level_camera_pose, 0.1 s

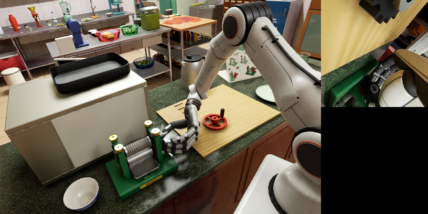R -29 558 565, -88 10 -47, 47 38 -80, 36, tips 22 39 176, 30 95 178, 5 96 179, -18 89 173, -39 92 155. Base. Camera 626, -5 56 83, 100 9 0
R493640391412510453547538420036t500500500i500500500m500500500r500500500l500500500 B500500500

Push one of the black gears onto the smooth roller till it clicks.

R492639390412510453547538420021t502536488i499479494m501486495
